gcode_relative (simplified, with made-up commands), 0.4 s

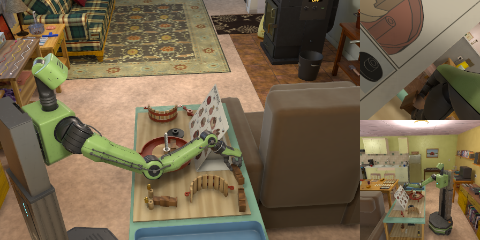R 671 -501 82, 2 -25 -97, 87 -47 14, 10, tips 15 29 123, 15 65 125, 7 44 63, -10 43 56. Base. Camera -411 -1348 1292, 54 62 -57, 75 -66 -1

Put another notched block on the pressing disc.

G91 G1 X-17.5 Y-78.9 Z43.1 A-11.6 B-9.8 C1.0 S0.0
